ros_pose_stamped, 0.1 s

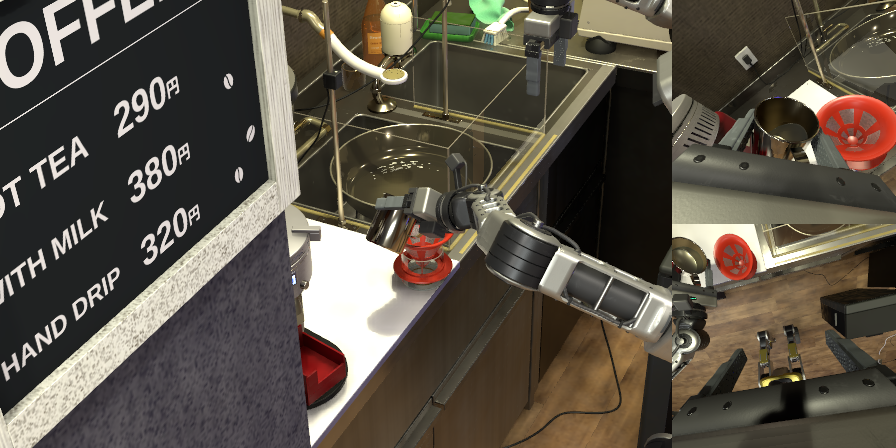R 444 -140 421, 0 0 -100, 0 -100 0, 110. L 635 64 204, 91 -18 -38, -41 -63 -66, 71. Camera -175 1511 1325, 45 -69 -57, -86 -51 -7
right_pose: {position: {x: 0.4443, y: -0.1403, z: 0.4211}, orientation: {x: -1.000, y: 0.000, z: -0.001, w: 0.000}}
right_gripper: {position: 0.1100}
left_pose: {position: {x: 0.6348, y: 0.0639, z: 0.2040}, orientation: {x: -0.731, y: 0.398, z: -0.530, w: 0.165}}
left_gripper: {position: 0.0710}

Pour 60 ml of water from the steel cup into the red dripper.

right_pose: {position: {x: 0.4441, y: -0.1400, z: 0.4212}, orientation: {x: -1.000, y: 0.000, z: -0.001, w: 0.001}}
left_pose: {position: {x: 0.6373, y: 0.0468, z: 0.2037}, orientation: {x: -0.730, y: 0.434, z: -0.498, w: 0.173}}
left_gripper: {position: 0.0610}
